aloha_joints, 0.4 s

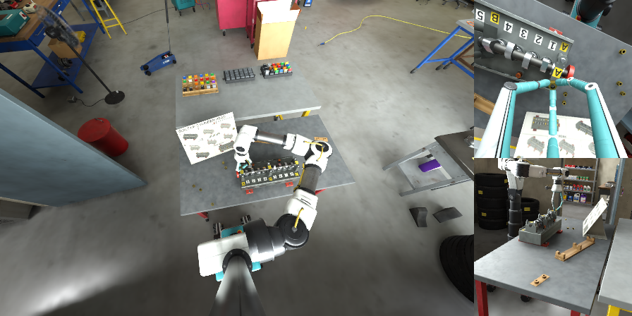R joints 85 48 -89 108 -95 88 162, 451 -142 183, 0 0 -100, 20 98 0, 13, tips 0 -13 199, 11 6 200, -11 6 199. Torso joints 432. Base. Camera 44 -23 1137, 45 -10 -89, -23 -97 0
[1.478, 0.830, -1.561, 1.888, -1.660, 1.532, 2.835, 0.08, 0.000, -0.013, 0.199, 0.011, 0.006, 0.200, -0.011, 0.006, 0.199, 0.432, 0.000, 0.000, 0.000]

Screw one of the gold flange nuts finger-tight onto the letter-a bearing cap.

[1.480, 0.831, -1.564, 1.887, -1.659, 1.527, 2.339, 0.11, 0.000, -0.016, 0.199, 0.013, 0.007, 0.199, -0.015, 0.008, 0.199, 0.432, 0.000, 0.000, 0.000]
